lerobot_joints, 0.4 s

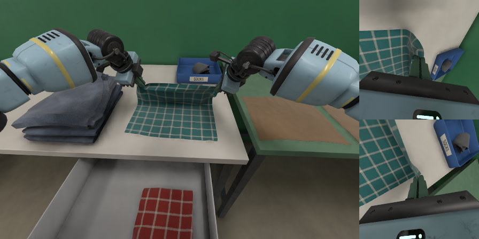R joints 124 31 -85 78 -108 63 -26, 729 -149 936, 58 21 -79, 81 -28 51, 2. L joints 128 24 -90 59 -95 61 113, 768 155 939, 52 -22 -82, 81 -18 56, 2. Torso joints 321. Base. Head 0 42. Camera 225 0 1228, 74 0 -67, 0 -100 0
{"right_j1.pos": 124.5, "right_j2.pos": 30.5, "right_j3.pos": -84.6, "right_j4.pos": 77.6, "right_j5.pos": -108.2, "right_j6.pos": 63.1, "right_j7.pos": -26.5, "right_grip.pos": 2, "left_j1.pos": 128.2, "left_j2.pos": 23.6, "left_j3.pos": -89.7, "left_j4.pos": 59.4, "left_j5.pos": -95.3, "left_j6.pos": 61.0, "left_j7.pos": 113.2, "left_grip.pos": 2, "t1.pos": 321.0, "forward.pos": 0.0, "left.pos": 0.0, "turn_left.pos": 0.0, "pan.pos": 0.0, "tilt.pos": 42.0}

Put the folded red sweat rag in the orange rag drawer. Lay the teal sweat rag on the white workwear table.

{"right_j1.pos": 124.9, "right_j2.pos": 35.7, "right_j3.pos": -87.8, "right_j4.pos": 93.0, "right_j5.pos": -114.2, "right_j6.pos": 65.0, "right_j7.pos": -14.2, "right_grip.pos": 3, "left_j1.pos": 130.1, "left_j2.pos": 30.8, "left_j3.pos": -94.8, "left_j4.pos": 77.1, "left_j5.pos": -102.5, "left_j6.pos": 60.6, "left_j7.pos": 125.4, "left_grip.pos": 3, "t1.pos": 324.6, "forward.pos": 0.0, "left.pos": -0.1, "turn_left.pos": 0.0, "pan.pos": -0.1, "tilt.pos": 42.0}
